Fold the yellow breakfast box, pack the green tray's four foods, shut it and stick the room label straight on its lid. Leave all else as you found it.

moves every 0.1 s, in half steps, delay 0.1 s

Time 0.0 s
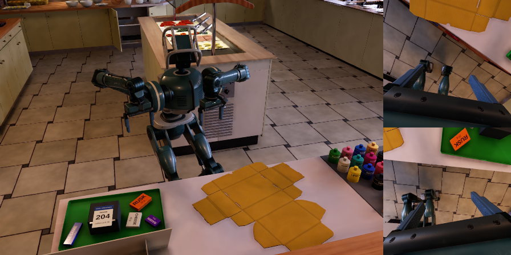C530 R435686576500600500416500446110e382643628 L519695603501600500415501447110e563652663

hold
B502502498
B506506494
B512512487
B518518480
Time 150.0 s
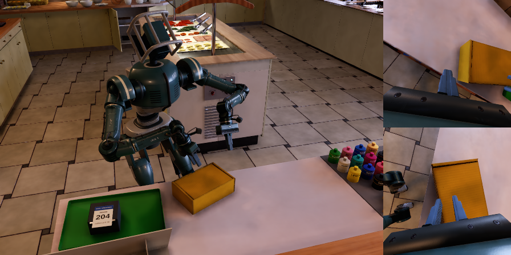C530 R502723555542591500559473424026e407690536 L543724583513584448416482449000e566687679

B493492541
B492491550
B491489559
B490487566
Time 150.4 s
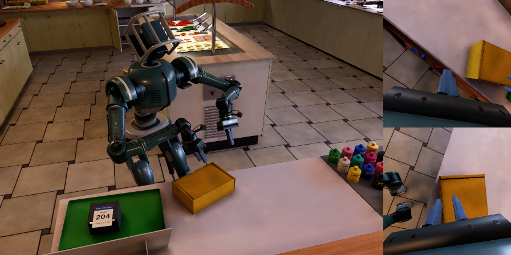C530 R509723563542591506568473432026e417690533 L546724596520584450423482439000e558687693

B489486571
B489485575
B489485579
B489484581
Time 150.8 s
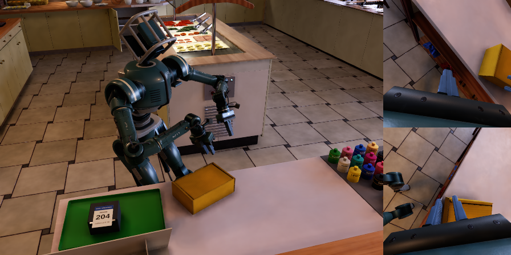C530 R519723579540591515581473448026e434690530 L548724620530584455438482423000e539687716

B488484580
B488485579
B489486576
B489486572
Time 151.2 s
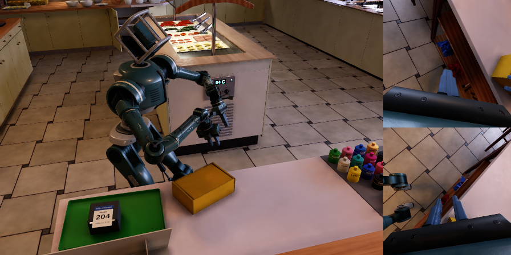C530 R526723602534591525592473472026e460690532 L543724648541584465461482410000e506687741

B490487566
B491488560
B492490552
B493492543
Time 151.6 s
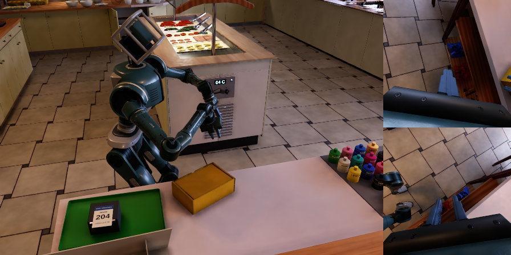C530 R527723616530591530595473487026e472690536 L536724664546584472476482405000e487687749

B495494533
B497496523
B498498512
hold
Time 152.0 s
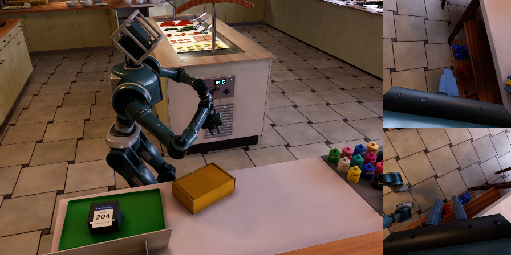C530 R527723624527591533596473496026e480690540 L532724673548584477485482403000e473687753

hold
hold
hold
hold
R471500463498506510500
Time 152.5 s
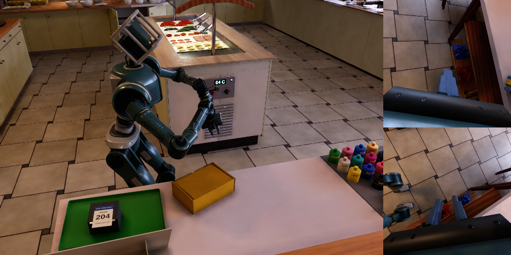C530 R527723624527591533596473496026e481690540 L531724673548584477485482403000e472687753

R444502423497514520500
R434502406495518524500
R432502408495516524500
R432500408495516524500
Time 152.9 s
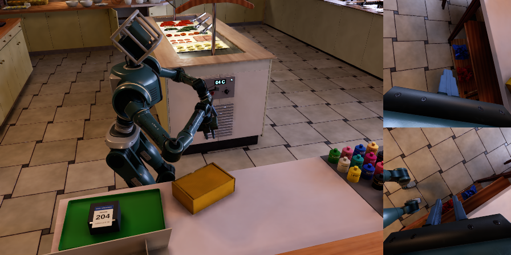C530 R518723611519594529598484489026e473688530 L531724673548584477485482403000e472687753

R432500408495518526500
R430502408495518526500
R430500408495516524500
R432500408495516524500
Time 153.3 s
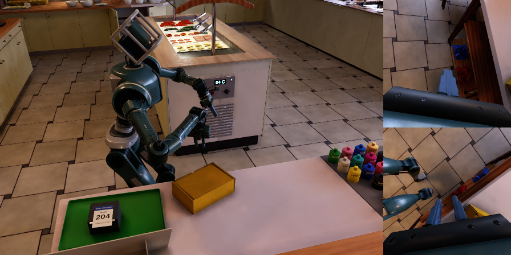C530 R503723592505597524597501477026e459681517 L531724673548584477485482403000e472687753

R432500408495516526500
R432500410495516526500
R432500410493516524500
R432500410493516524500
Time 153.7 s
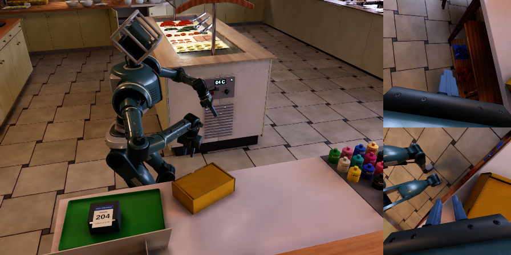C530 R488724572490597520592517465026e441669507 L531724673548584477485482403000e472687753

R432498410495516524500
R432498410495516524500
R430498410495516524500
R430498410495516524500
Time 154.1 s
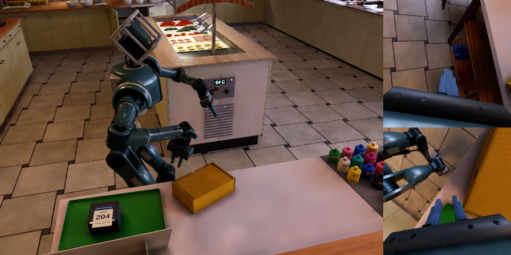C530 R474723553475595518583530454026e425653505 L531724673548584477485482403000e472687753

R432498410495516524500e458452511
R432498410493516526500e466460511
R432498412493516524500e472466511
R430498412495516524500
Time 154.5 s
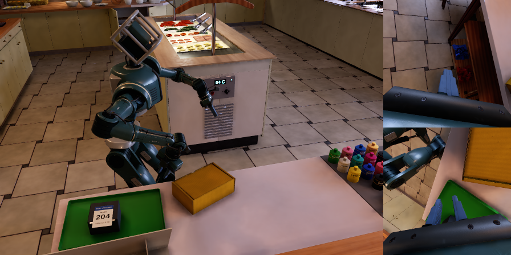C530 R459723533461590518570542443026e415641507 L531724673548584477485482403000e472687753

R432498412495516524500
R432496410493516526500
R434496412493516524500
R432496414495516524500
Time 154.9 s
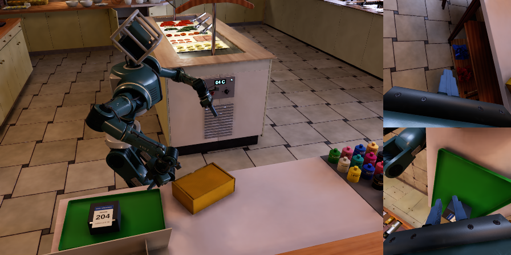C530 R445723514447582521554551433026e412635509 L531724673548584477485482403000e472687753

R432498414495516524500
R434502412493514524500
R434508414493514524500
R434514416493514524500
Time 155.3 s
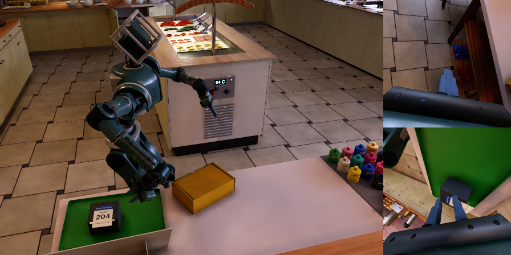C530 R430722495436573525536556425026e413635509 L531724673548584477485482403000e472687753

R436520416495514524500
R438524416495514524500
R442524421495514522500
R465516451494508514500
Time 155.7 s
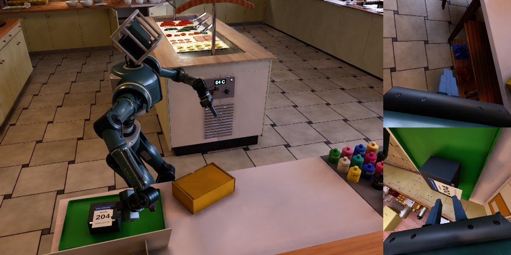C530 R415727475427560531514558420026e422649505 L531724673548584477485482403000e472687753

hold
hold
hold
hold
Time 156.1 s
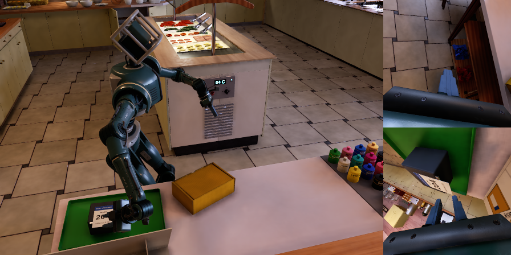C530 R412728471425558532510557418026e423651505 L531724673548584477485482403000e472687753

hold
R496524510502496500500
R492544518502494500500
R482544518
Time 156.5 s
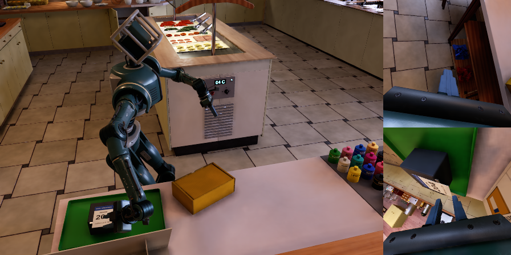C530 R411732472424558531511558419026e423652505 L531724673548584477485482403000e472687753

R476526513500498500474
R482506512
R492488510
R498480510
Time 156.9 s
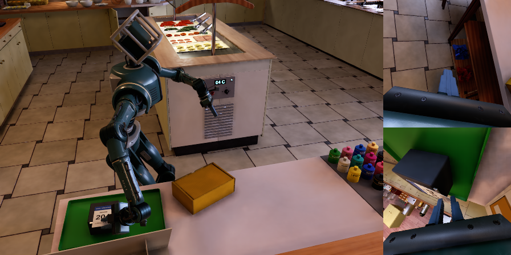C530 R408735475424558529512558419014e423652505 L531724673548584477485482403000e472687753

R498486514
R498500512
R500508504
R500494498
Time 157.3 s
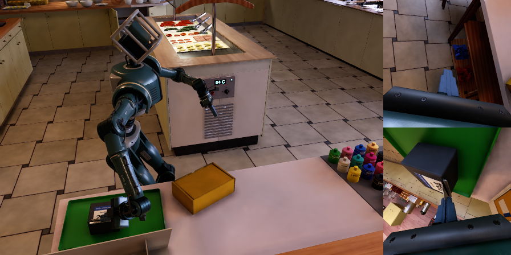C530 R407730477423557530512559420000e421647505 L531724673548584477485482403000e472687753

R502472494
R502450492
R502444494
R502446496
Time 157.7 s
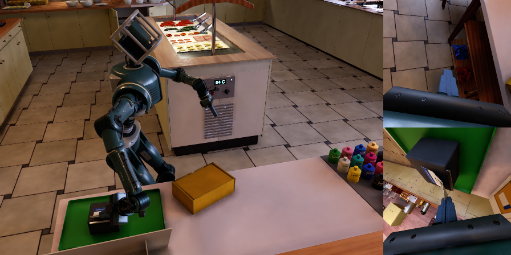C530 R407724476424557530512558419000e419643506 L531724673548584477485482403000e472687753

R502448494
R500448494
R500450494
R500468498500502500500
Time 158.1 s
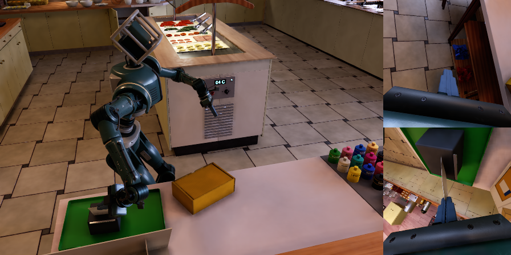C530 R408712475424558529513558419000e416636508 L531724673548584477485482403000e472687753

hold
hold
hold
R529494537502512498500 L506500494498500502500
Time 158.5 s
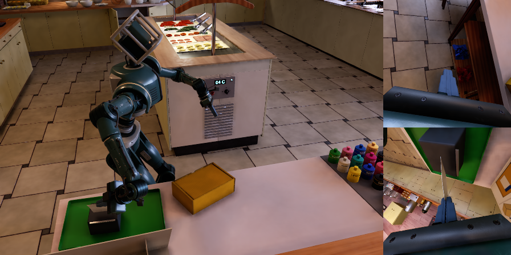C530 R408710474424558530512558419000e416634509 L531724673548584477485482403000e472687753

R560488575504524496500 L510500488496502504500
R574486588506528494500 L514500484494502506500
R574488590506530494500e500484506 L514500484494502506500
R574492590506530494500 L514500484496502506500
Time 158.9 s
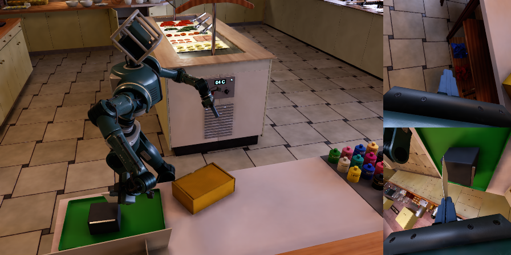C530 R420707489432559543501560420000e414632509 L534724671545585474485478404000e474688751

R574494590506530496500 L514500486496502506500
R576498590506532496500 L514500486494502506500
R576502590506532494500 L514500484494502506500
R576504590508530494500 L512500484496502506500
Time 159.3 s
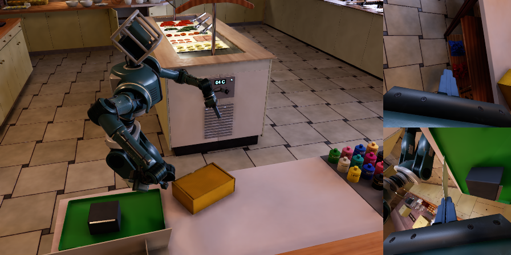C530 R437706511447559561484564424000e414631510 L537724667540586470485474405000e477689748

R578504590508530494500 L512500484496502506500
R578506590506532494500 L514502486494502506500
R578504588506532494500 L514500486494502506500
R578504588506532494500 L512500486496502504500
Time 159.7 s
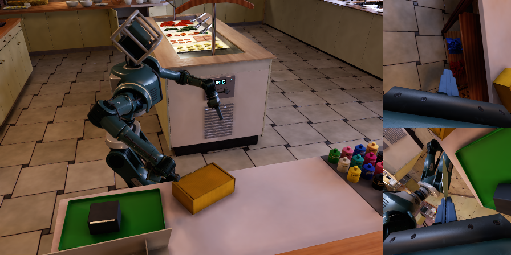C530 R453707530464558573471568432000e414633509 L539724663536587466484470406000e480689745

R580504588506530494500 L512500486496500506500
R580504588506530494500 L514500484496500506500
R578504588506532494500 L514500484494502506500
R578504588506532494500 L514500486494502506500
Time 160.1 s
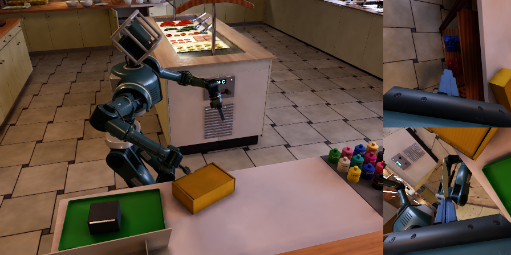C530 R467707546480556581462571441000e415636508 L542724660532588464485467407000e482689742

R580502586506532494500 L512500486494502506500
R580502586506530494500 L512500486496502504500
R580504586506530494500 L514500484496502506500
R580504586506532492500 L514500486496502506500
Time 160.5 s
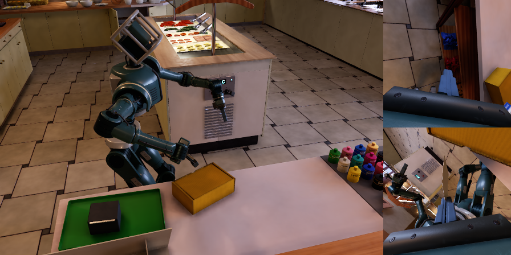C530 R484707565500553585453575453000e418641507 L544724657528587460485463408000e484690739

R580502584506532492500 L512500484494502506500
R578502584506530494500 L512500486494502506500
R578504584506530494500 L514500486496502506500
R580504584506532494500 L514500484496500506500
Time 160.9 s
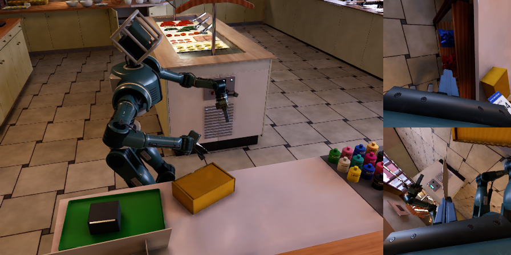C530 R502708585523548585447579469000e427656505 L548724654522587456486458410000e487690734

R578504582506532494500 L512500484496500504500
R572502576506528494500 L512500486496502504500
R566502570506526494500 L512500490496502504500
R560502565504524496500 L510500490496502504500
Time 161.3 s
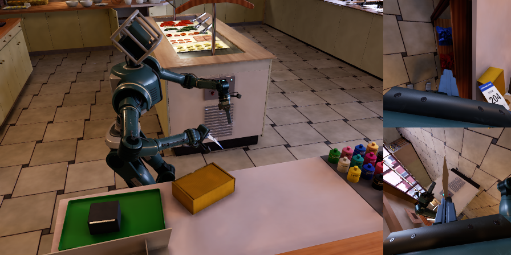C530 R515709599540544580445582482000e436668507 L550724651519587454486456411000e489690731

R552506559504522496500 L508500490496500504500
R549510555504520496500 L508500490496500504500
R551514557504520496500e543584545 L510500490496502504500
R560520565506522494500e538614567 L512500488496502504500
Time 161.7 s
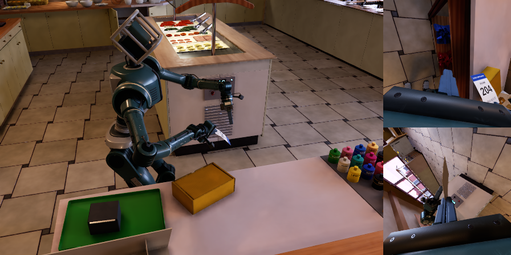C530 R527710612552541575445583493000e448679512 L552724649516586451487453413000e491690729

R558522559506524496500e530610575 L510500488496502504500
R535514535502516498500 L506500492
hold
hold
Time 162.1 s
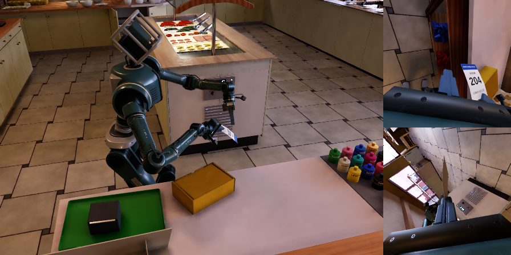C530 R536713621563537568447585502000e455699525 L554725647513585449487451414000e492690726

R500500498
B500500499
B501501493
B503503483
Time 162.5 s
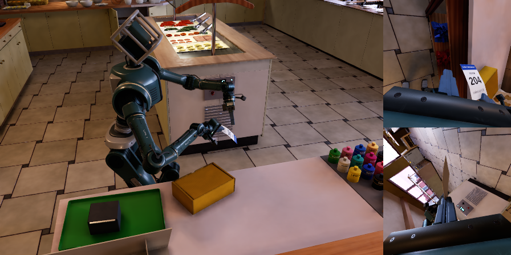C530 R536713621563538568447585502000e455699525 L554725646513585449487451414000e492690725

B505505472
L500500500500500502500 B507507462
B508508453
B509510445
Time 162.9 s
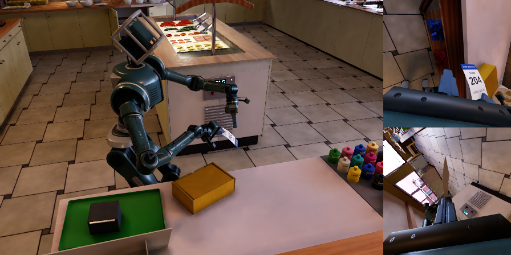C530 R536713612569538562447585507000e448699524 L556724636508585448480451415000e500690721

B511511437
B512512431
B513512426
B513513423
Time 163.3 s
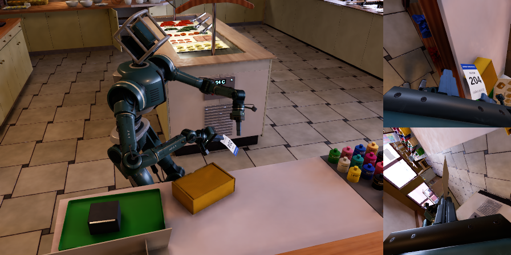C530 R533713594579538548450585517000e431699524 L558725613498585448464451421000e519690708

B514513420
B514514419
B514513420
B514513423
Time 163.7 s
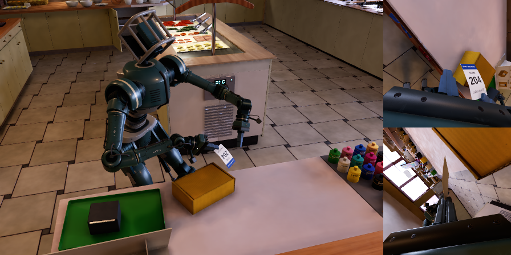C530 R525713572589538527455585529000e409699529 L553725585485585450446451432000e538690687

B513512426
B512512431
B511511437
B509510445
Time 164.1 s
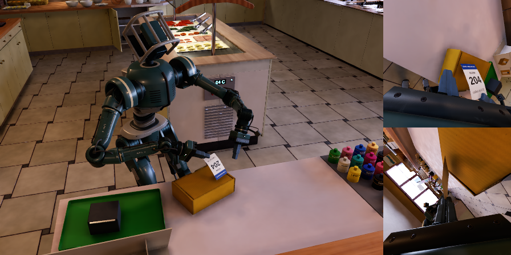C530 R512713553593538506463585538000e387699540 L543724559474585455431451447000e554690658

B508508453
B506506462
B505505472
B503503483
